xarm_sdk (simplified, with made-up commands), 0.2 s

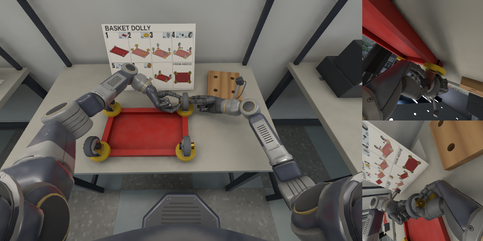R 534 -48 87, 0 100 -1, 76 0 -65, 24, tips 17 27 125, 24 66 125, 6 65 125, -10 41 66, -21 39 59. L 534 13 86, 1 -100 0, 77 1 64, 18, tips 12 -30 124, 24 -63 125, 5 -64 125, -10 -43 56, -22 -41 51. Base. Head 0 57. Camera 104 -1 598, 54 0 -84, 0 -100 0
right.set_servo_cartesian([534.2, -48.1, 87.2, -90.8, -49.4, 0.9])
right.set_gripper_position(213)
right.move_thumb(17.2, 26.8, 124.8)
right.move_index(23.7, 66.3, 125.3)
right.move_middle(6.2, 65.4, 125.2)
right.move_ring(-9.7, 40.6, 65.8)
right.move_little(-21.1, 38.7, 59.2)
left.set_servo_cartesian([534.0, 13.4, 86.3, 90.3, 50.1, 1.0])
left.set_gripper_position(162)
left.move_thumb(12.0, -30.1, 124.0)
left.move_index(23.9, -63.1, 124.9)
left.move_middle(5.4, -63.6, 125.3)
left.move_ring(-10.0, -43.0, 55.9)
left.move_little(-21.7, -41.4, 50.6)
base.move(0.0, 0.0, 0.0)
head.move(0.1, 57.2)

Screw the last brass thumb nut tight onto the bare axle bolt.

right.set_servo_cartesian([533.4, -46.5, 85.9, -90.3, -35.0, 0.6])
right.set_gripper_position(49)
right.move_thumb(16.5, 43.3, 119.8)
right.move_index(22.7, 62.3, 123.8)
right.move_middle(6.3, 60.4, 122.7)
right.move_ring(-10.1, 40.6, 63.5)
right.move_little(-20.7, 38.8, 56.5)
left.set_servo_cartesian([534.1, 13.6, 85.6, 90.1, 38.2, 0.8])
left.set_gripper_position(31)
left.move_thumb(16.0, -45.2, 119.8)
left.move_index(22.6, -56.2, 122.9)
left.move_middle(5.3, -56.9, 123.0)
left.move_ring(-10.1, -43.2, 55.8)
left.move_little(-21.4, -41.4, 50.5)
